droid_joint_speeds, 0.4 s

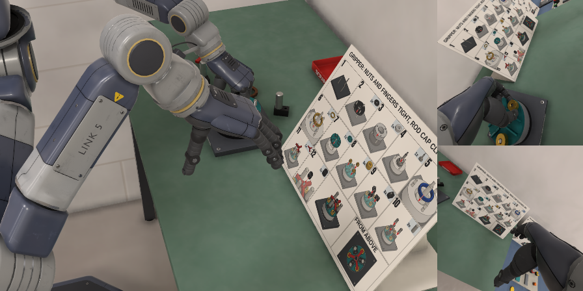R joints 90 71 -50 118 77 -98 15, 376 -380 327, 0 0 -100, 100 0 0, 96, tips 15 -12 123, 21 106 124, 4 106 125, -13 107 122, -28 104 102. L joints 38 62 -93 90 53 -51 14, 512 43 83, 0 0 -100, -72 69 0, 10, tips 15 -30 124, 15 -65 125, 6 -45 62, -10 -42 56, -22 -42 51. Torso joints 658. Base. Camera 199 -974 865, 20 74 -64, 96 -28 -2

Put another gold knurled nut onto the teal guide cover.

[0.00, 0.00, 0.00, 0.00, 0.00, 0.00, 0.00, 0.00, 0.000, 0.000, 0.000, 0.000, 0.000, 0.000, 0.000, 0.000, 0.000, 0.000, 0.000, 0.000, 0.000, 0.000, 0.000, 0.01, 0.00, 0.00, -0.01, 0.05, 0.03, -0.08, 0.85, 0.000, 0.031, 0.005, -0.003, -0.032, 0.005, 0.000, 0.000, 0.000, 0.000, 0.005, 0.000, 0.000, 0.000, 0.000, 0.000, 0.000, 0.000, 0.000]
